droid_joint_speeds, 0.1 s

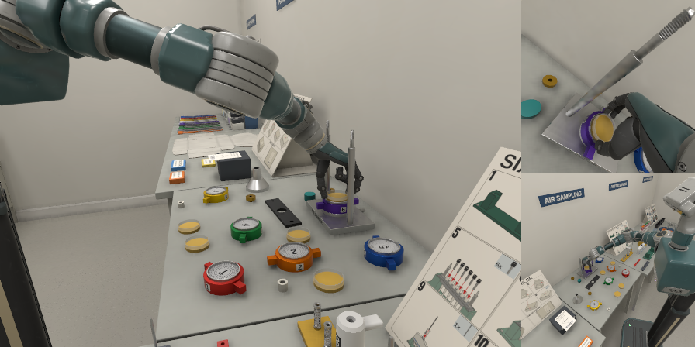R joints 59 51 -82 85 32 -62 77, 609 -304 69, -3 -6 -100, 89 -45 0, 51, tips 15 14 124, 24 79 125, 6 80 125, -10 43 56, -22 42 51. Torso joints 749. Base. Camera -11 -833 388, 56 77 -31, 80 -60 -5

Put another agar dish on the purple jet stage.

[0.08, 0.12, 0.07, 0.25, 0.08, -0.18, -0.05, 0.44, 0.000, -0.019, 0.001, 0.001, 0.018, 0.001, 0.000, 0.018, 0.001, 0.000, 0.000, 0.000, 0.000, 0.000, 0.000, 0.000, 0.000, 0.000, 0.00]
